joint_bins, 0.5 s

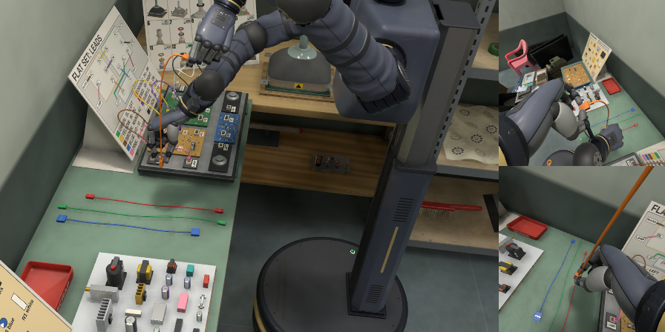R joints 62 -2 -79 81 26 -74 91, 549 179 951, 1 34 -94, 100 -5 -1, 0, tips 15 38 125, 16 58 126, 6 44 74, -10 41 66, -21 39 60. L joints 143 26 -120 116 -80 101 -11, 478 184 1237, 42 0 -91, -1 -100 0, 4, tips 18 -34 106, 18 -61 107, 7 -45 63, -10 -42 56, -22 -42 51. Torso joints 756. Base. Camera 308 1279 1899, 1 -76 -65, -99 -8 7

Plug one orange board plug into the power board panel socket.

124 147 129 155 127 120 130 0 129 136 124 130 120 124 128 128 123 128 128 124 128 128 124 119 131 130 137 115 113 123 1 128 128 128 128 128 128 128 128 128 128 128 128 128 128 128 128 128 128 128
